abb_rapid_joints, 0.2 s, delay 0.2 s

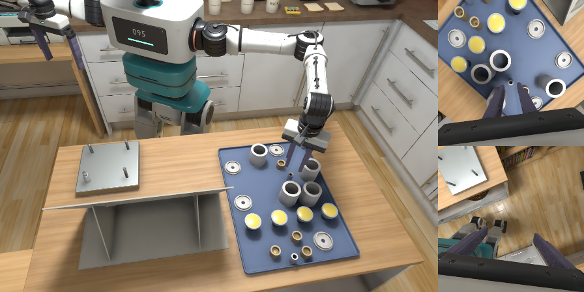R joints 111 69 -72 136 -56 109 -106, 259 -259 232, 0 0 -100, 0 -100 0, 128. L joints 77 105 -77 94 93 -90 -15, 284 619 90, 0 0 -100, -9 -100 0, 34. Torso joints 364. Base. Camera 928 560 837, -63 -20 -75, -35 93 5
T_ROB_R: MoveAbsJ [111.2,69.1,-71.8,136.0,-55.8,109.3,-105.7], vmax, fine, tool0;
T_ROB_R: g_MoveTo 128.0;
T_ROB_L: MoveAbsJ [76.6,104.7,-76.6,94.2,93.3,-90.3,-15.1], vmax, fine, tool0;
T_ROB_L: g_MoveTo 34.3;
Set_torso [364.1];
Set_base [0.0,0.0,0.0];

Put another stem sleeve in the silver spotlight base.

T_ROB_L: MoveAbsJ [76.3,104.6,-77.1,94.3,93.0,-89.5,-14.8], vmax, fine, tool0;
